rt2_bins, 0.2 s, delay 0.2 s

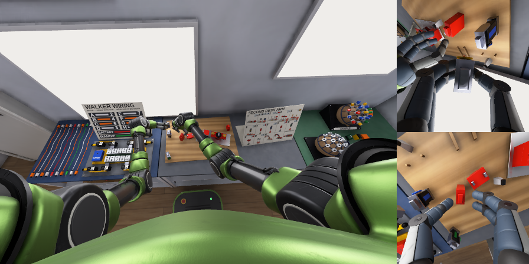R 592 79 842, 6 -7 -100, -36 -93 5, 35, tips 0 -27 146, 12 25 147, -12 25 146. L 634 193 878, 25 -73 -63, 51 66 -56, 13, tips 0 15 145, 12 -14 146, -12 -15 146. Base. Camera 100 -4 1703, 49 -4 -87, -8 -100 0

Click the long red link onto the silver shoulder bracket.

0 128 128 126 129 128 127 185 128 128 128 128 128 128 128 128 128 128 128 128 128 128 128 254 128 128 128 128 128 128 128 128 128 128 128 128
